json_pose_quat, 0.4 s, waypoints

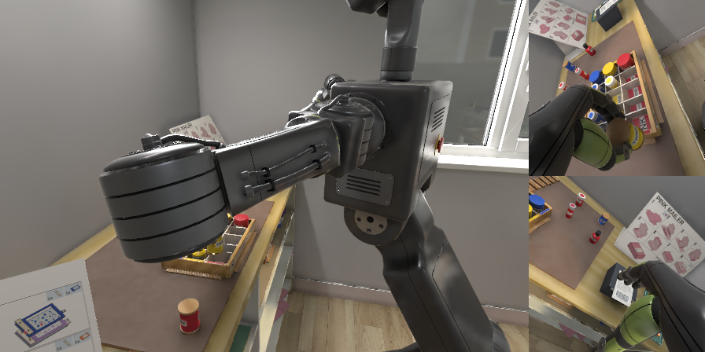R 401 -301 1050, -1 -1 -100, 92 40 -1, 96, tips 15 -12 123, 21 106 124, 4 106 125, -13 107 122, -28 104 102. L 313 245 940, 0 1 -100, -63 78 0, 30, tips 15 -23 124, 24 -68 125, 6 -68 125, -10 -41 57, -22 -41 52. Base. Camera -159 684 1301, 56 -76 -33, -80 -60 0
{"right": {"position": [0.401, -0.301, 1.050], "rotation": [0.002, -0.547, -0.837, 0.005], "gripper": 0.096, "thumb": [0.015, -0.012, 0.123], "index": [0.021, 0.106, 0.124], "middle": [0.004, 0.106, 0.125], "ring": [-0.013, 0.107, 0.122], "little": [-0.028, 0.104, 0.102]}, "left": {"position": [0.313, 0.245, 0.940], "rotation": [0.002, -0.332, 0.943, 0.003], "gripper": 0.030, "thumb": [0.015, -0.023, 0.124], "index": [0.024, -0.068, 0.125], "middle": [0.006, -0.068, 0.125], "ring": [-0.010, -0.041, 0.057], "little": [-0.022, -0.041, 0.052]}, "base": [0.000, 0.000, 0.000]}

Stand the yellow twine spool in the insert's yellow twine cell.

{"right": {"position": [0.402, -0.301, 1.050]}, "left": {"position": [0.367, 0.199, 0.946], "rotation": [0.001, -0.472, 0.882, 0.000], "gripper": 0.015, "thumb": [0.016, -0.035, 0.122], "index": [0.023, -0.062, 0.124], "middle": [0.006, -0.062, 0.123], "ring": [-0.010, -0.043, 0.056], "little": [-0.021, -0.042, 0.051]}}
